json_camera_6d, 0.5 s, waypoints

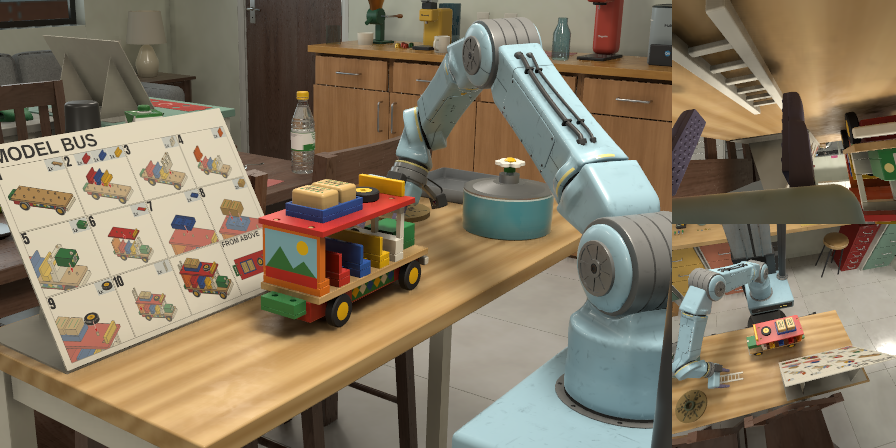R 98 7 1594, -33 94 -10, 75 19 -64, 63. Camera 485, 0 -96 -28
{"arm": {"position": [0.098, 0.007, 1.594], "rotation": [0.576, 0.288, 0.765, 0.747, 0.193, -0.636], "gripper": 0.063}}

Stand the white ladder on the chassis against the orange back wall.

{"arm": {"position": [0.093, 0.021, 1.602], "rotation": [0.577, 0.292, 0.762, 0.746, 0.191, -0.638], "gripper": 0.045}}
